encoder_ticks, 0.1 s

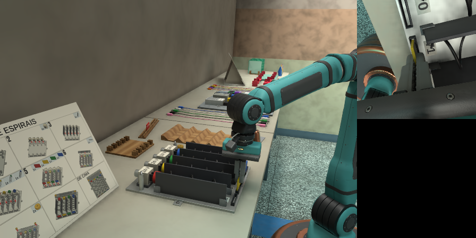R joints -35 -8 114 0 74 137, 472 288 900, 0 0 -100, 98 -21 0, 3. Base. Camera 543 1214 1348, 13 -95 -27, -99 -14 2
1650,1956,3349,2047,2886,3609,3,0,0,2048

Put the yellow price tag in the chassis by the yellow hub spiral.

1650,1957,3361,2047,2873,3609,0,0,0,2048
